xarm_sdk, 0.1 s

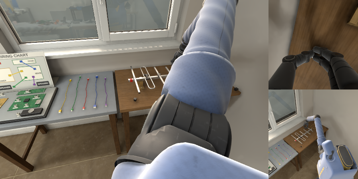R 234 -1215 25, 21 -14 -97, -79 55 -25, 0, tips 0 -8 176, 15 9 178, -15 9 177. Base. Head -63 40. Camera 90 -87 654, 35 -68 -65, -89 -45 0
arm.set_servo_cartesian([234.5, -1215.5, 24.9, -165.5, 0.2, -124.9])
arm.set_gripper_position(0)
arm.move_thumb(0.0, -8.4, 175.5)
arm.move_index(15.2, 8.5, 177.6)
arm.move_middle(-15.2, 9.1, 177.3)
base.move(0.0, 0.0, 0.0)
head.move(-63.0, 39.8)

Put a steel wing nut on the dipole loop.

arm.set_servo_cartesian([233.9, -1214.1, 41.7, -165.5, 0.2, -124.9])
arm.move_thumb(0.0, 1.5, 171.6)
arm.move_index(15.2, 0.5, 174.0)
arm.move_middle(-15.2, 1.3, 174.4)
